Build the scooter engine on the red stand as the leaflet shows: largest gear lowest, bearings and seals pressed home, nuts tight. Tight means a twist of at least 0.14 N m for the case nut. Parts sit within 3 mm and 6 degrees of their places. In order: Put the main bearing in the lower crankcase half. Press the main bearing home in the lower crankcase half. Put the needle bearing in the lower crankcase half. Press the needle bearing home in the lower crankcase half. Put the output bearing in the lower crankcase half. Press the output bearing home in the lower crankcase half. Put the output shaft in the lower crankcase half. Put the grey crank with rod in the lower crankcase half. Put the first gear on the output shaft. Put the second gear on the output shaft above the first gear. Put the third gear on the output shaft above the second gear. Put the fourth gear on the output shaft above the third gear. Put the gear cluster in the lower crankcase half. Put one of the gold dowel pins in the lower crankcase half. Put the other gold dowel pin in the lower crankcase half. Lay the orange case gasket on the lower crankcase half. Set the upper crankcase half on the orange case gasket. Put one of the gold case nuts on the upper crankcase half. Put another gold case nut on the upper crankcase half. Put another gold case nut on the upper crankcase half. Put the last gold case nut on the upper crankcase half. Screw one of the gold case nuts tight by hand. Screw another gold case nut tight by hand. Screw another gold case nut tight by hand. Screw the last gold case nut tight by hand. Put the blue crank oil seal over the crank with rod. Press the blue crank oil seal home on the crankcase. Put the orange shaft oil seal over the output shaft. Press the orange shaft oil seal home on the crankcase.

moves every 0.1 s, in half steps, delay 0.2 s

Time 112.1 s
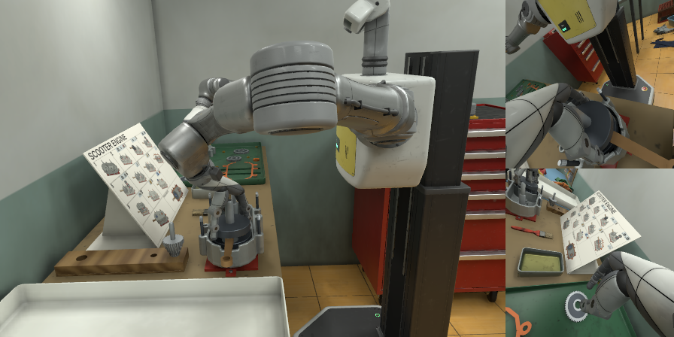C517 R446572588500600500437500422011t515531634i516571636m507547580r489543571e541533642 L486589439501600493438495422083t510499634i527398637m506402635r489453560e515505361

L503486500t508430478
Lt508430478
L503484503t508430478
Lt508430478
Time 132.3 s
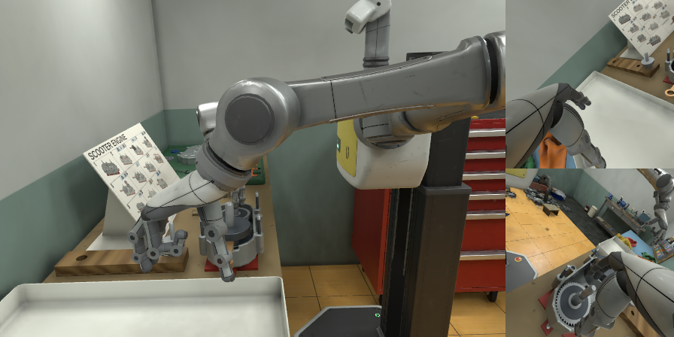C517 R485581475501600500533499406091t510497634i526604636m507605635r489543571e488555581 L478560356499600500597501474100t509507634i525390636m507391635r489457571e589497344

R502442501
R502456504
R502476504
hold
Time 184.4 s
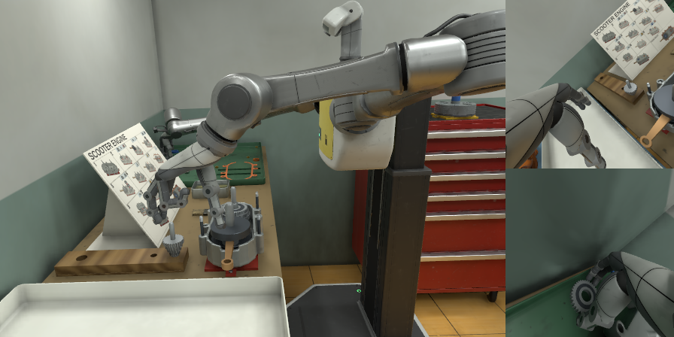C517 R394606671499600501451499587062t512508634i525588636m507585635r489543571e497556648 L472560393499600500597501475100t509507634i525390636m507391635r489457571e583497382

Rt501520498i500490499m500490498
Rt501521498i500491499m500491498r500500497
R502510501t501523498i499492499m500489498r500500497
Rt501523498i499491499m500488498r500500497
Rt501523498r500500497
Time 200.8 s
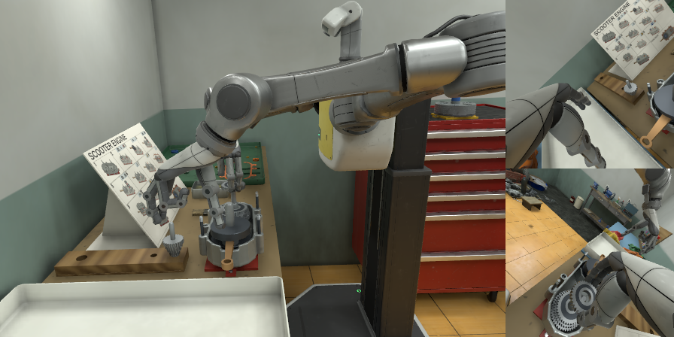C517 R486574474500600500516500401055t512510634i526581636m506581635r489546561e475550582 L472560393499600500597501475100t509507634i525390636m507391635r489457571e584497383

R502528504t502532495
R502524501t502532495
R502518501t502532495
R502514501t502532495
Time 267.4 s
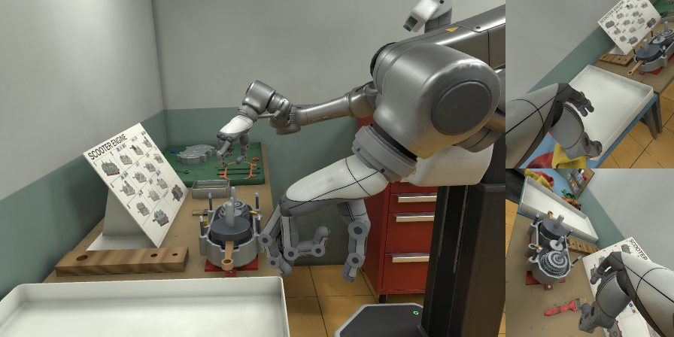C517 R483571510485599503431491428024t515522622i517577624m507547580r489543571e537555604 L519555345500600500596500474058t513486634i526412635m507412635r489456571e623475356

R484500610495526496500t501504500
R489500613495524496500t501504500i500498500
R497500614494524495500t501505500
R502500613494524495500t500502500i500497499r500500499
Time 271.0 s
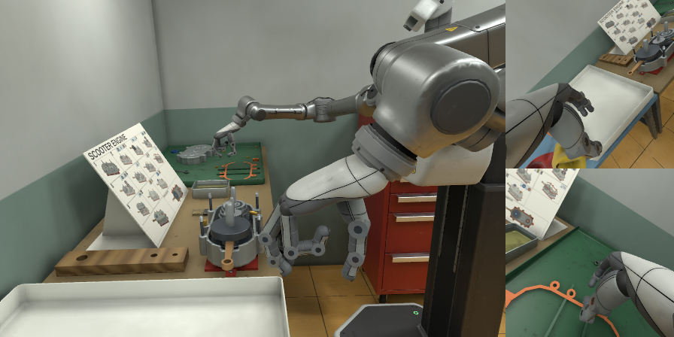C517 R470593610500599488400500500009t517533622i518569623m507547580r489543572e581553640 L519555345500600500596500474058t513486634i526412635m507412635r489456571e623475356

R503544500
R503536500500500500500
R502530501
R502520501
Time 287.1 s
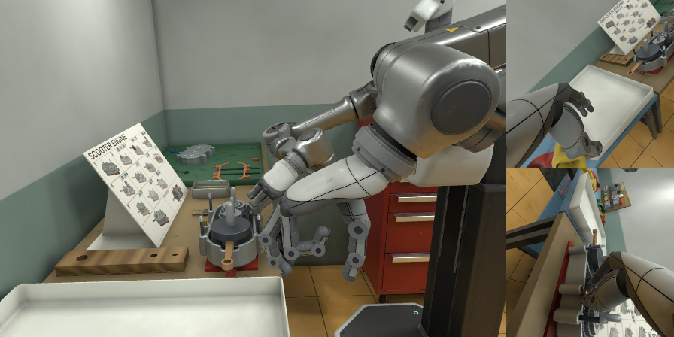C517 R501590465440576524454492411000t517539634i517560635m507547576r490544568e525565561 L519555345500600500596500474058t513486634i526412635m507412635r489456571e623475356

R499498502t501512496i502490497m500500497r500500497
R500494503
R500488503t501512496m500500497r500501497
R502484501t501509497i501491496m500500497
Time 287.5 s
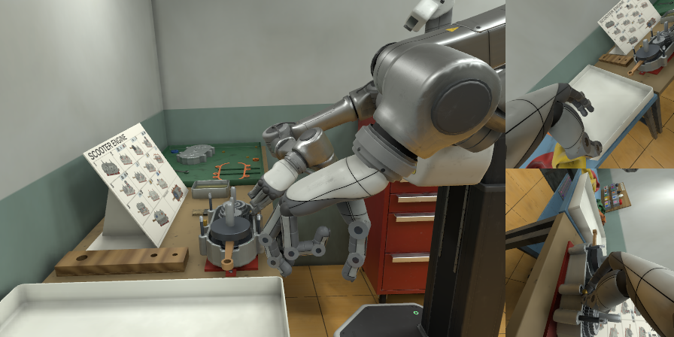C517 R501590465440576524454492411000t517540634i518561636m507547572r490544563e525565561 L519555345500600500596500474058t513486634i526412635m507412635r489456571e623475356

R502480501t500505499i500494498m500501497
R502480501t500504499i500495499m500501500r499501501
R503486503i501495499m500500502
Rt500505498i501495498m500499503r500500502
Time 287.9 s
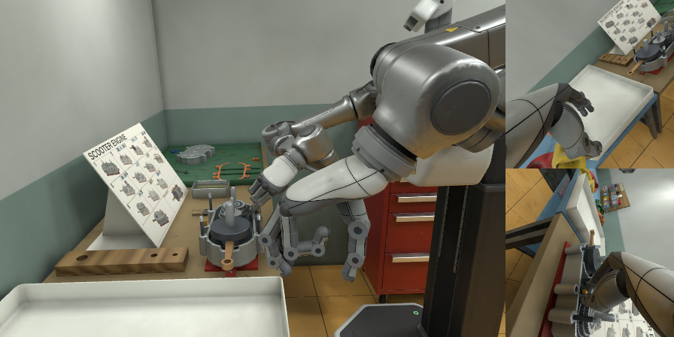C517 R501586465440576524454492411000t517539635i517561636m507548569r489545562e524563561 L519555345500600500596500474058t513486634i526412635m507412635r489456571e623475356

Rt500505498
R502498501
hold
hold
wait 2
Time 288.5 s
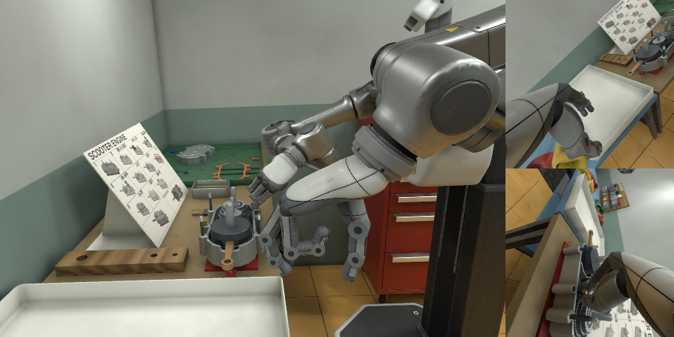C517 R501586465440576524454492411000t517539634i518561635m507547572r489545563e524563561 L519555345500600500596500474058t513486634i526412635m507412635r489456571e623475356

R502486501e494486498
R502474501498502499500
R502460501495504496500
R500450506491506495500
R493438515488508495500
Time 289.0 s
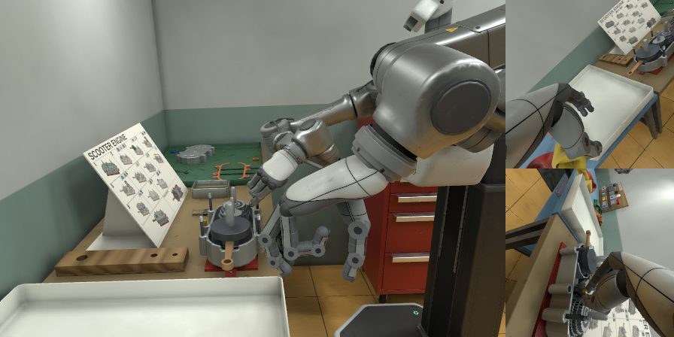C517 R501581465441577524453491412000t517539634i518561635m507547572r489545563e523560560 L519555345500600500596500474058t513486634i526412635m507412635r489456571e623475356

R483432525484508494500
R472446542481510491500
R463468558479514490500
R455484567478516489500t501506499m500500501r500500501e516512573
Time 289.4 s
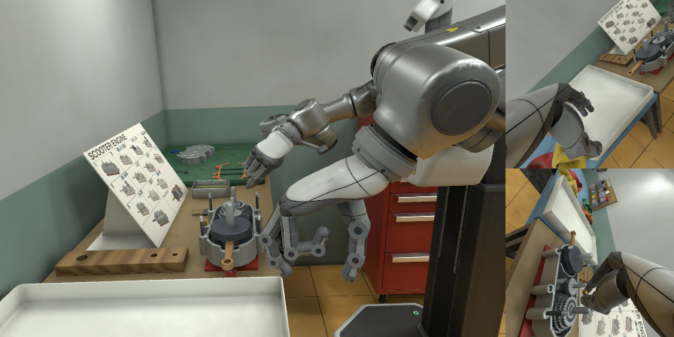C517 R497569470447582518447485416000t517539634i518561635m507547572r489545563e523557565 L519555345500600500596500474058t513486634i526412635m507412635r489456571e623475356

R450492573475516489500e524518579
R446496577475514489500e530520582
R445498582477514490500i501494498
R445498582479514490500
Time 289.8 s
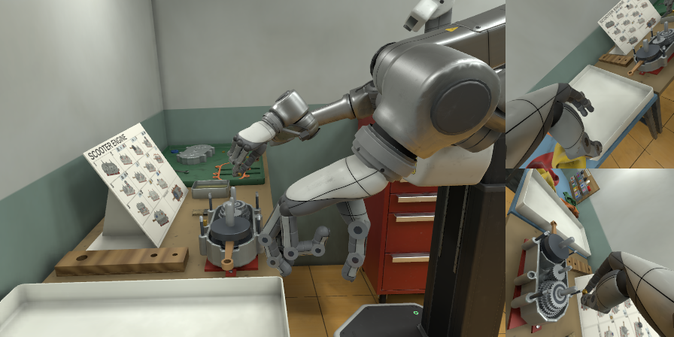C517 R487568484456589509437476426000t517540635i517561635m507547573r489545564e527560581 L519555345500600500596500474058t513486634i526412635m507412635r489456571e623475356

R445498582479514490500t501506498i501493498m500500499r500500499
R446498583478514492500t501508498i501492498m500500498
R448498584478514492500t501509497i501491497m500500497r500501498
R451498587477514490500t501510497i502490496r500501498
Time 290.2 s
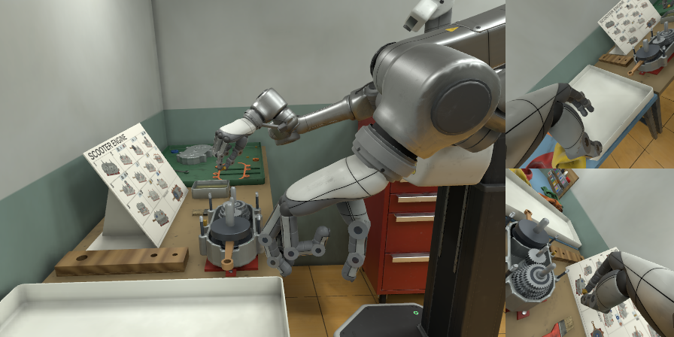C517 R477568499462593500429471436000t517540635i518561635m507547572r489545564e533563592 L519555345500600500596500474058t513486634i526412635m507412635r489456571e623475356

R452498588478514489500t501511497i502489496m500501498r500501498
R457498589479514490500t501511496m500501498r500501498
R458498591478514492500t501511496e536496550
R460498592478514492500t501511496
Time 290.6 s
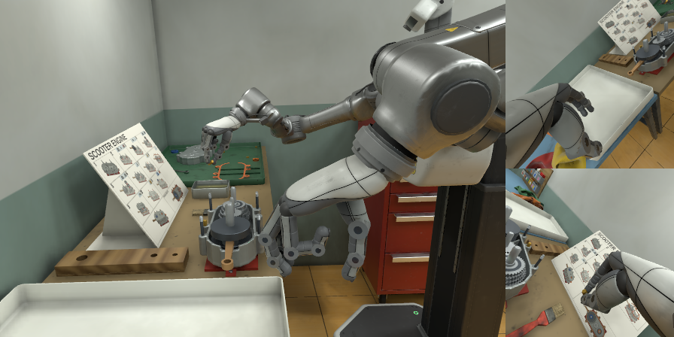C517 R465568518470594487420468450000t517540635i518560635m507548569r489546561e543565607 L519555345500600500596500474058t513486634i526412635m507412635r489456571e623475356

R464498593477514490500t501509498i501491497m500500499
R465500595478514489500t501510497i501490496
R467500596479514490500t501509498i501491497
R471500597479514490500t501510497i502490497
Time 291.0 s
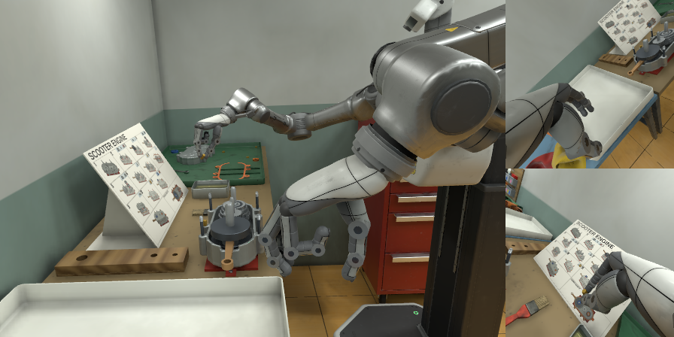C517 R457568537475593474413467464000t517540635i517560635m507549568r489547560e551564617 L519555345500600500596500474058t513486634i526412635m507412635r489456571e623476356

R474498597478514492500t501511496i502490496
R477500599478514492500t501511496
R478500598479514490500t501511496
R481500598478514489500
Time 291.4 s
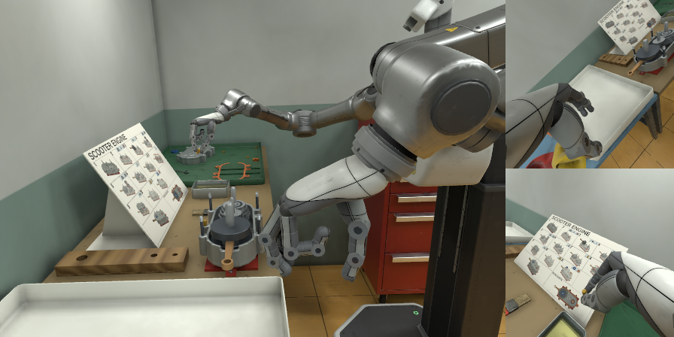C517 R452568554478590463408468476000t517540634i518560635m507549568r489547560e556562622 L519555345500600500596500474058t513486634i526412635m507412635r489456571e623476356

R481500598478516489500
R483504596476516487500t501509498i501491497
R484508592474518488500t501507498i501492498
R483518586474518488500t501507498i501493498m500500501
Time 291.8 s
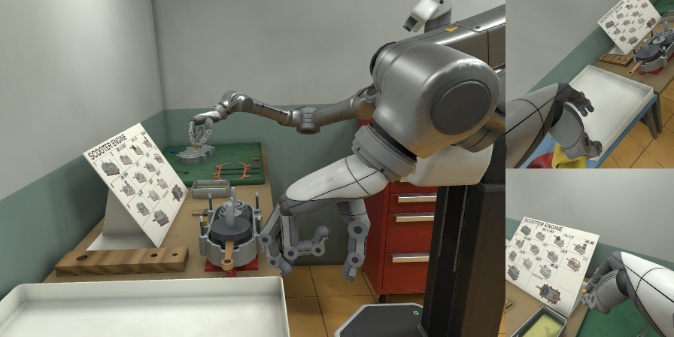C517 R447568577482584449404474492000t517540634i518560635m507549568r489547560e562560628 L519555345500600500596500474058t513486634i526412635m507412635r489456571e623476356

R484532579474518488500t501506498i501494498r500499501
R489552565476516487500t501505499m500499503r500499502
R492570552479514490500i501495499r500499502
R497580531481512491500m500500503r500499502
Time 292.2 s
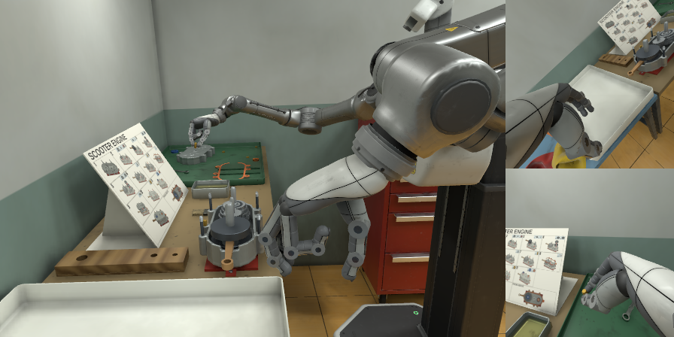C517 R444573591482576437402482507000t517539634i518561635m507548569r489546561e564561629 L519555345500600500596500474058t513486634i526412635m507412635r489456571e623476356

R501580514482510493500i500495498m500500502
R502574504485510493500t501506498i500493497
R502566501487510491500t501505498i500495498r500500501
R502552501490508494500
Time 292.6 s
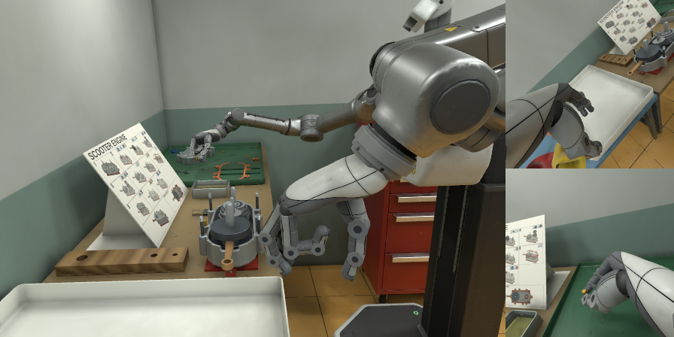C517 R443591596481567428402491518000t517539635i517561635m507548572r489545563e566570625 L519555346500600500596500474058t513486634i526412635m507412635r489456571e623476356

R503542500493506496500
R503530500496502499500
R503524500
R502514501
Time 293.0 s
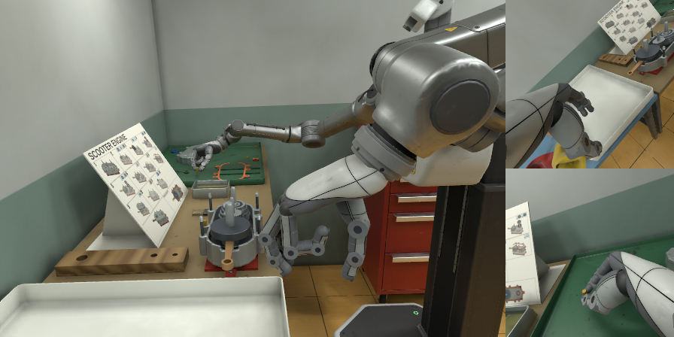C517 R443600596480563425403496522000t517539634i517561635m507548572r489545564e566574623 L519555345500600500596500474058t513486634i526412635m507412635r489456571e623476356

hold
hold
R503496500
hold
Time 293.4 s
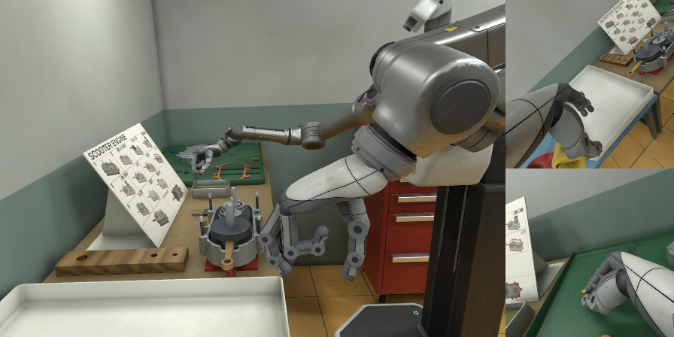C517 R443603596481563424402496522000t517539634i517561635m507548572r489545564e566576622 L519555345500600500596500474058t513486634i526412635m507412635r489456571e623476356

hold
hold
R502502501
R502506501
R503508500
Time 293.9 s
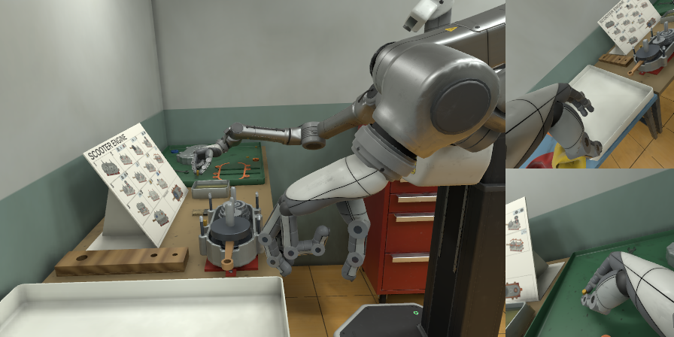C517 R443603596480563425402496522000t517539634i517561635m507548572r489545564e566576622 L519555345500600500596500474058t513486634i526412635m507412635r489456571e623476356

R503508500498502499500
R502508501
R502504501501500498500
hold
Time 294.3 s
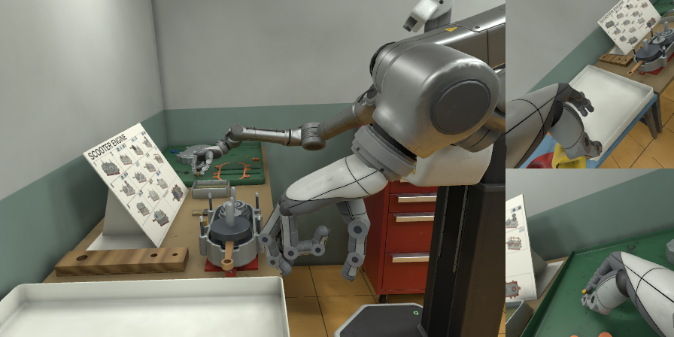C517 R443605596480562424403497523000t517539634i517561635m507548572r489545564e566577622 L519555345500600500596500474058t513486634i526412635m507412635r489456571e623476356

R501498498500500500500
hold
Rt501504499i501496499
Rt500501500i500499500
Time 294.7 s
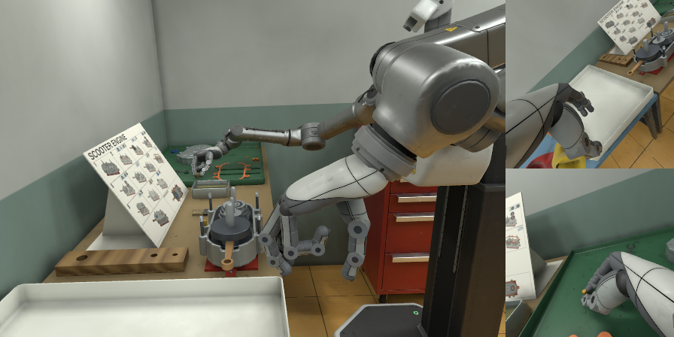C517 R443605596481563425403497522000t517539634i517561635m507548572r489545564e566576622 L519555345500600500596500474058t513486634i526412635m507412635r489456571e623476356

Rt500499500i500501500
hold
Rt500499500
Rt500499500i500501500
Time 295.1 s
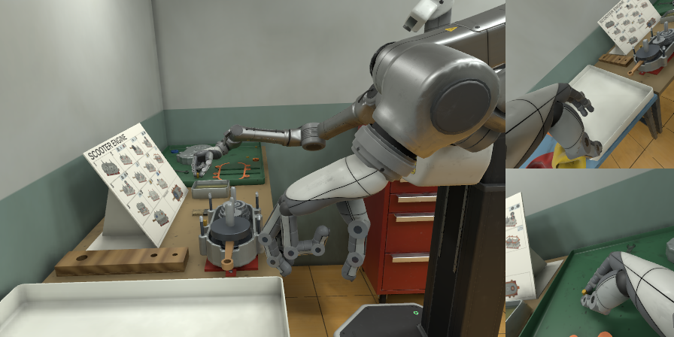C517 R443605596481563425403497522001t516538635i517562635m507548572r489545564e566576622 L519555345500600500596500474058t513486634i526412635m507412635r489456571e623476356

Rt499497500i499503500
Rt499494500i499507500m500500502r500499502
Rt499494500i499508500r500499504
Rm500501504r500499505
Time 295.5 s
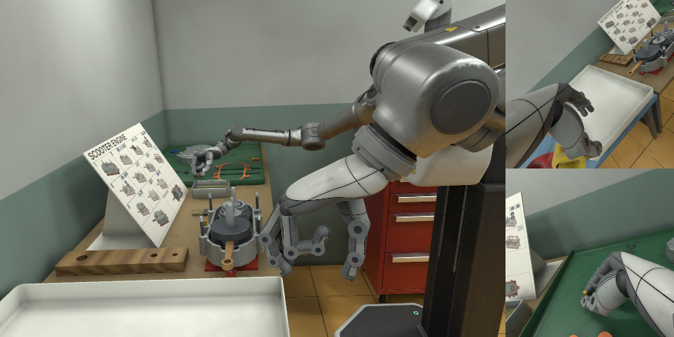C517 R443605596481563424403497522004t516535635i517563635m507548572r489545564e566576622 L519555345500600500596500474058t513486634i526412635m507412635r489456571e623476356

Rm500500502r500499504
Rm500500502r500500503
Rm499500502
R503498500506500500500m499500502r500500501
R501496498513500498500m500500502
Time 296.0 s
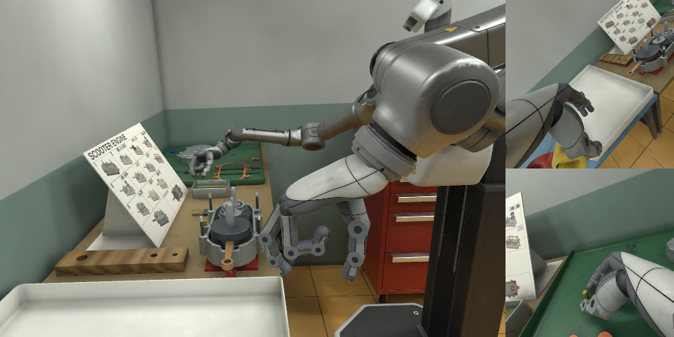C517 R443605596481563424403497522012t515531635i516571635m507548576r489543570e566576622 L519555345500600500596500474058t513486634i526412635m507412635r489456571e623476356

R500494497521500494500m500500502
R501490496531500492500e488470511
R501490493535500491500m500499501
R501490493538500490500m500499501
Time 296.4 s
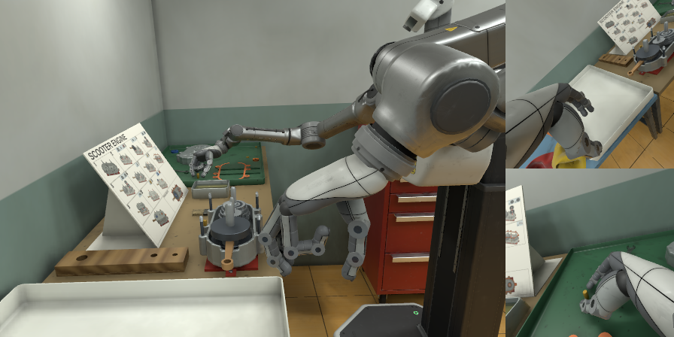C517 R443605596483571432403498522013t515530635i516571635m507548579r489543571e565573623 L519555345500600500596500474058t513486634i526412635m507412635r489456571e623475356

R501492493538500490500
R499492492538502490500
R499494492538502490500
R499494492538500490500
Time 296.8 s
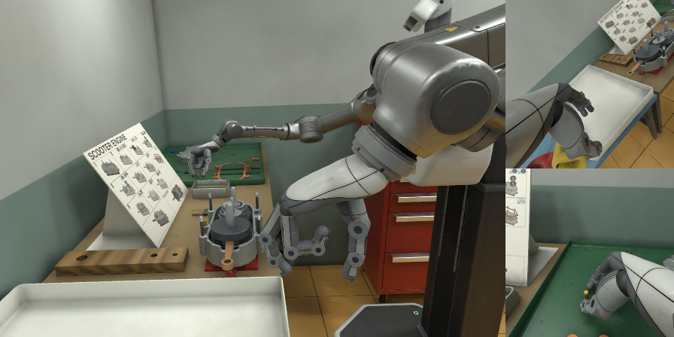C517 R443604596488586451402498522012t515530635i516571635m507547580r489543571e563569624 L519555345500600500597500474058t513486634i526412635m507412635r489456571e623475356

R499494492538500490500
R501496490536500492500
R501496493533500492500
R501496493528500492500
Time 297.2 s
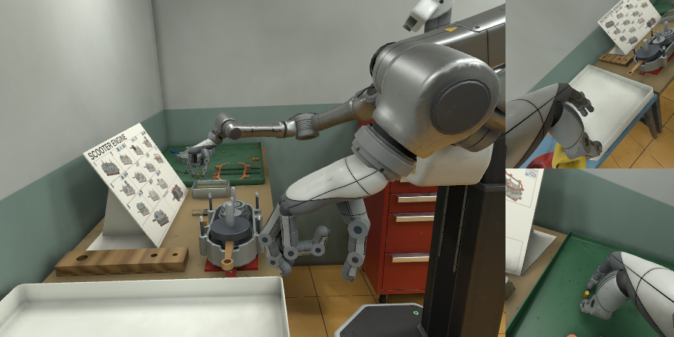C517 R443604595495598479403499523012t515530635i516571635m507547580r489543571e556565621 L519555345500600500596500474058t513486634i526412635m507412635r489456571e623475356

R501496496522500493500
R500498497515500495500
hold
hold
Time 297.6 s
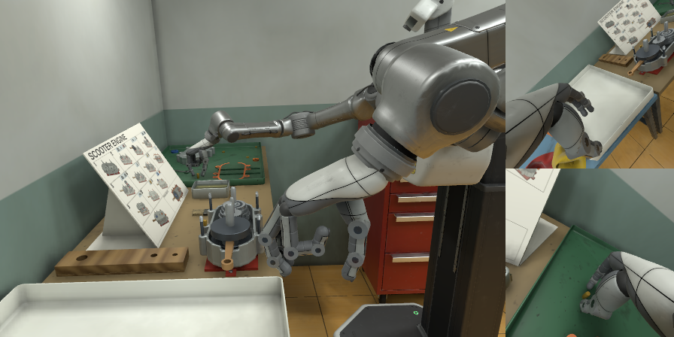C517 R443604594500600498403500522012t515530635i516571635m507547580r489543571e552563618 L519555345500600500596500474058t513486634i526412635m507412635r489456571e623475356

hold
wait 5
R505498504502500501500
R505498504502498501500t501503500i500498500
R505500504t501506500i500495500
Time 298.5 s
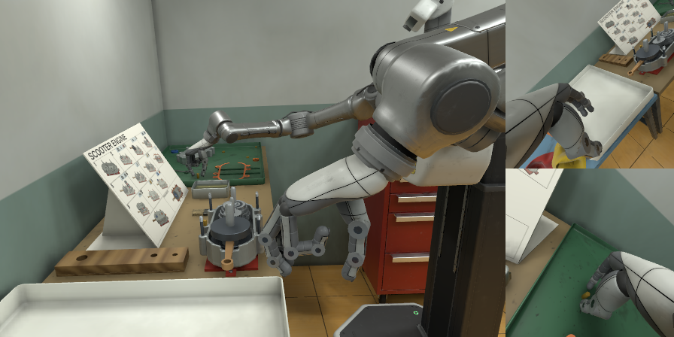C517 R443604594500600500403500522012t515530635i516571635m507547580r489543571e552563618 L519555345500600500596500474058t513486634i526412635m507412635r489456571e623475356

hold
Rt501505500i501495500
Rt501505500i501495500
Rt501505500i501495500
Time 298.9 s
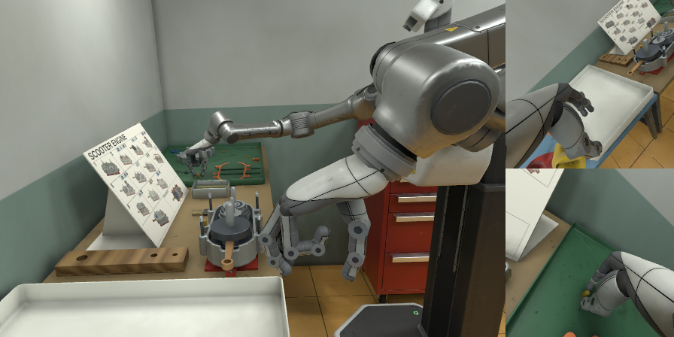C517 R443604595500600500402500522004t516536635i517566636m507547580r489543571e552563618 L519555345500600500596500474058t513486634i526412635m507412635r489456571e623475356

Rt501505500i500495500
Rt500502499i500497499
Rt501506497i501493497m500500499r500500499
Rt501511496i502490496m500500496r500500497
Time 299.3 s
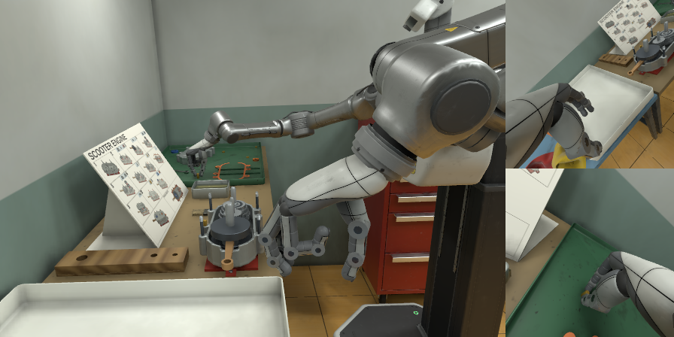C517 R443604595500600500402500522000t517539635i517563636m507547580r489543571e552563618 L519555345500600500596500474058t513486634i526412635m507412635r489456571e623475356

Rt501512496i502490496r500500497
Rt501511497m500500497r500500497
Rt501511497m500500497r500500497
Rt501511497m500500497r500500497
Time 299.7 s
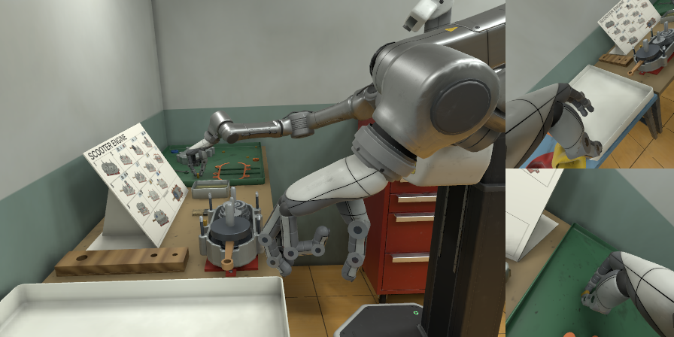C517 R443604595500600500402500522000t517540634i518561635m507547577r489543568e552563618 L519555345500600500596500474058t513486634i526412635m507412635r489456571e623475356

Rt501511497m500500497r500500497
R502494501t501510496m500500497r500501497
R502476501t501510496m500500497r500501497
R502454501500496500500t501510496m500500497r500501497
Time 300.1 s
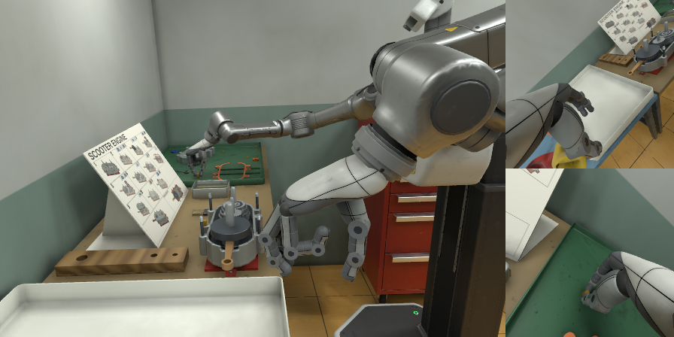C517 R443604595500600500402500522000t517541634i518562635m507547573r489544564e552563618 L519555345500600500596500474058t513486634i526412635m507412635r489456571e623475356

R503430500500490500500t501510497m500500497r500501498
R503410500500484500500t501510497m500501498r500501499
R504394493500482500500t501510497m500501498r500502499e489442512
R510392482500482500500t501511497m500501499e488440511
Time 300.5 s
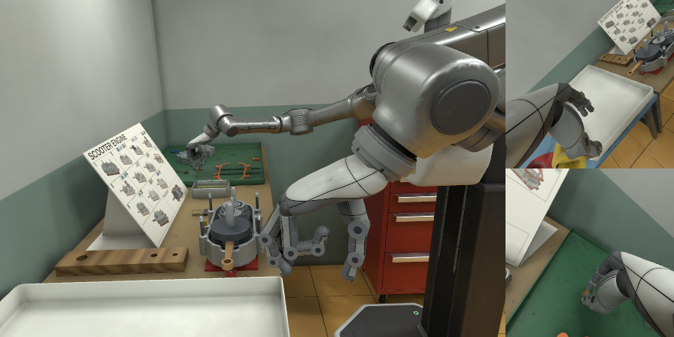C517 R443596595500600500402500519000t517541634i518562635m507547570r489545561e552559620 L519555345500600500596500474058t513486634i526412635m507412635r489456571e623475356

R522406456498484499500t501511497
R535428432498482499500t501510497
R540454421500476500500t501510497
R540476418500468500500t501510497
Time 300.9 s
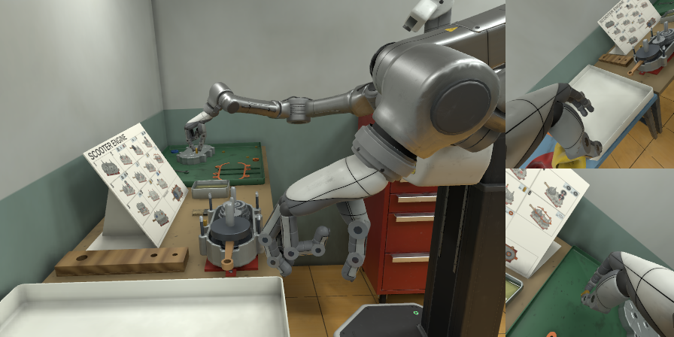C517 R445575590500600500400500506000t517541634i518562635m507548568r489547560e550548622 L519555345500600500596500474058t513486634i526412635m507412635r489456571e623476356

R542492409498468499500t501510497
R546498402498472499500t501510497
R548500399498476499500t501510497
R550500397498478499500t501510497
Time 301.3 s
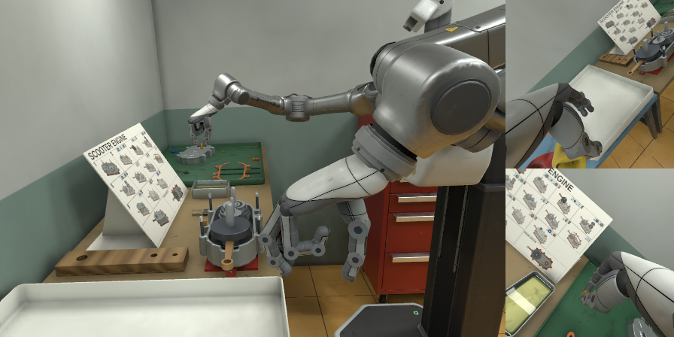C517 R453568573499600501401499486000t517541634i518562635m507548568r489547560e549547622 L519555345500600500596500474058t513486634i526412635m507412635r489456571e623476356

R549500395498478499500t501511497
R548500396498478499500t501511497
R549500395498478499500t501510496
R550498397498478499500t501510496e471504464
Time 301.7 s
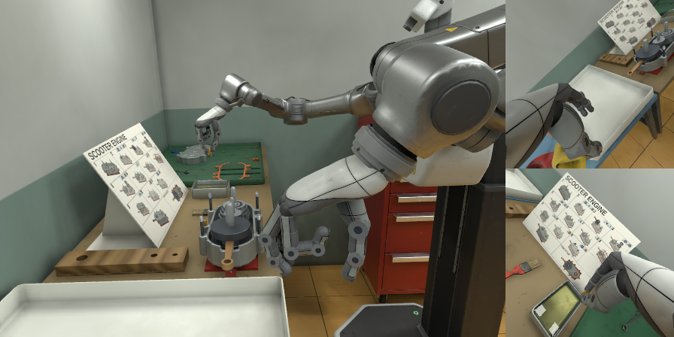C517 R463568551499600501405500470000t517541634i518562635m507548568r489547560e546549618 L519555345500600500596500474058t513486634i526412635m507412635r489456571e623476356

R550498397498478499500
R550498397498478499500
R550498397498478499500
R548498399500478500500
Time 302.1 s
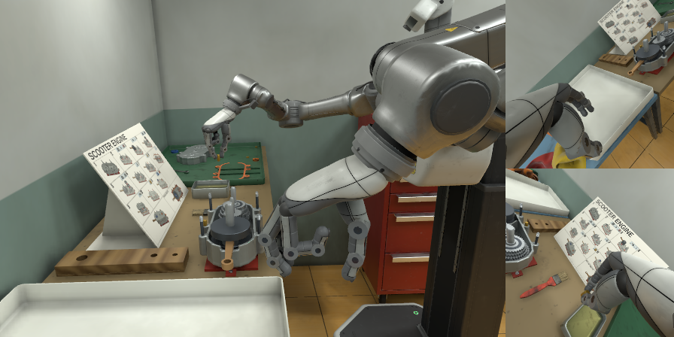C517 R473569529500600501411500455000t517541634i518562635m507548568r489547560e540551610 L519555345500600500596500474058t513486634i526412635m507412635r489456571e623475356

R548498399500478500500
R550498397498478499500
R550498397497480500500
R550500400497480500500
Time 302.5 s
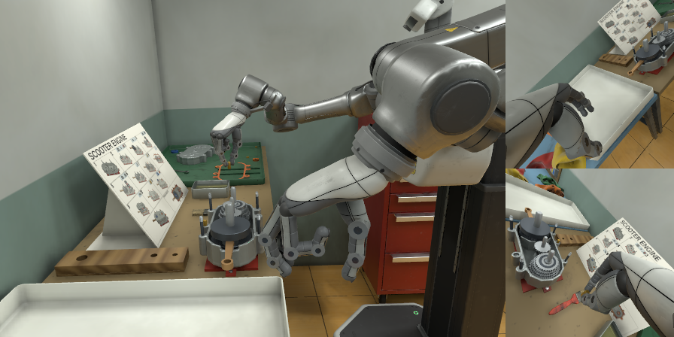C517 R483568507500600501419500441000t517541634i518562635m507548568r489547560e532552598 L519555345500600500596500474058t513486634i526412635m507412635r489456571e623475356

R550500400498478499500
R546498405500476500500
R540502418500474500500
R534510434497474500500
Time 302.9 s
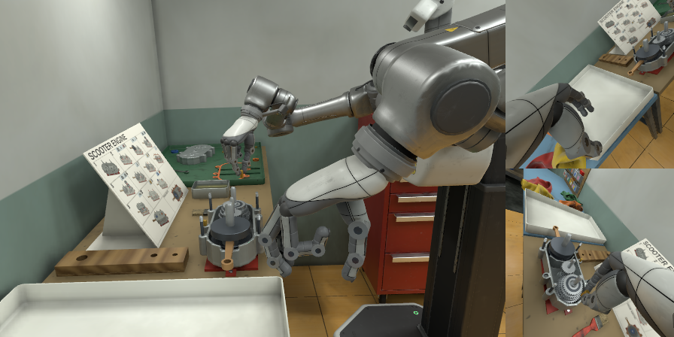C517 R493569485500600500429500430000t517541634i518562635m507548568r489547560e526553583 L519555345500600500596500474058t513486634i526412635m507412635r489456571e623475356

R530526444497478500500
R526542451498484499500
R519550466498490499500
R510548482499494502500
